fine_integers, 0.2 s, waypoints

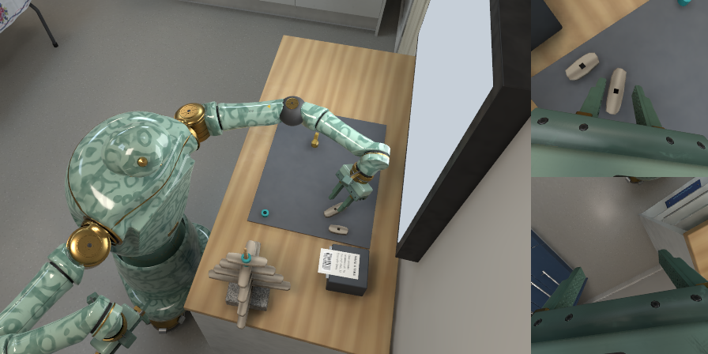R 338 -367 121, 0 0 -100, 9 100 0, 110. L 629 290 65, -27 -42 -87, -84 54 1, 40. Base. Camera 770 -401 1239, -28 47 -84, 87 49 -1
33802,-36651,12107,-1420,-31379,-1,11000,62908,28965,6494,12774,-23345,3344,4025,0,0,0

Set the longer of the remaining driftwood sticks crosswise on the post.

33824,-36674,12181,-1412,-31370,75,11000,62810,29139,2294,12854,-23321,3266,4026,5,-71,-8
